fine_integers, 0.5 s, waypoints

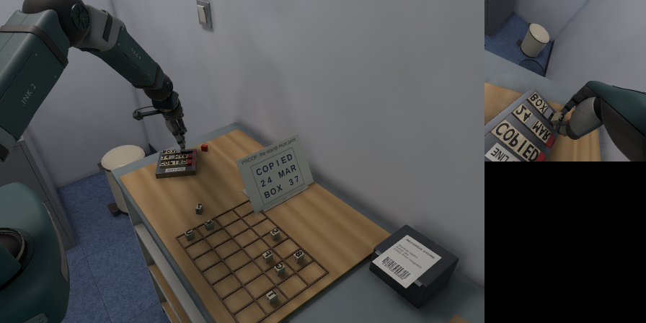R 550 421 71, 7 -26 -96, 50 84 -19, 8, tips 15 30 124, 15 62 126, 6 44 72. Base. Camera 207 -482 655, 43 69 -58, 82 -57 -6
55041,42076,7133,7605,28918,-3570,821,1488,2971,12435,1525,6205,12574,616,4378,7238,0,0,0

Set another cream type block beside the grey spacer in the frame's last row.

54801,42332,5657,7647,29207,-4227,479,1505,3198,12382,1550,6037,12492,610,4362,7208,2,0,-4
